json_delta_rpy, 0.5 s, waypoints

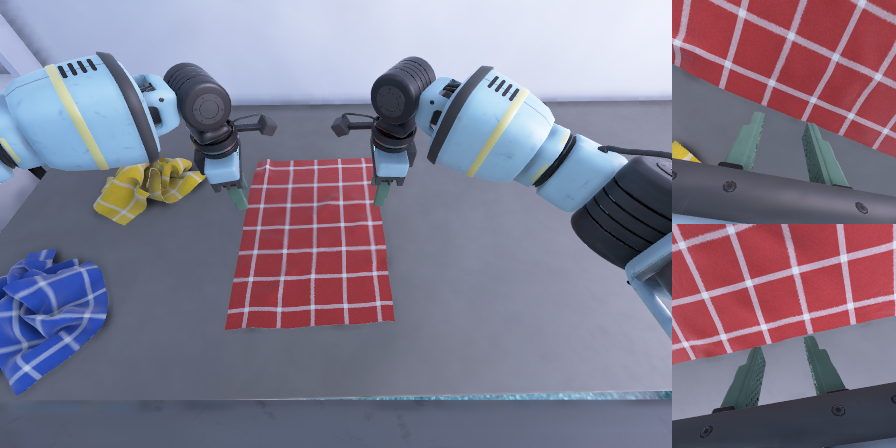R 593 -84 827, 0 5 -100, 100 1 1, 41. L 587 185 824, 3 -3 -100, -98 -20 -2, 40. Base. Head 0 54. Camera 199 0 1265, 58 0 -81, 0 -100 0

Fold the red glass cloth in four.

{"right": {"position": {"x": -30.0, "y": 6.0, "z": -16.0}, "rotation": {"roll": -2.7, "pitch": 0.3, "yaw": 0.0}}, "left": {"position": {"x": -32.0, "y": -4.0, "z": -14.0}, "rotation": {"roll": 1.7, "pitch": 1.4, "yaw": -11.6}}, "base": {"forward": 0.1, "left": 0.0, "turn_left": 0.0}}
